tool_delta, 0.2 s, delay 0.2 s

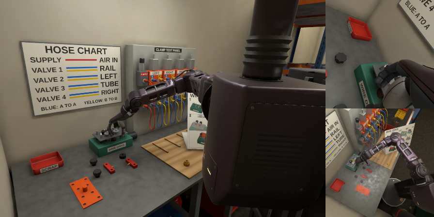R -200 386 791, 3 100 3, -97 2 22, 40, tips 13 13 105, 20 65 105, 5 66 105, -8 34 53, -18 33 48. Base. Camera 497, 1 30 95, 100 -4 0

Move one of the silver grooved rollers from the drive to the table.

R474556484497503449499t500501500i500501500m500500500r500500502l500500501 B500500500
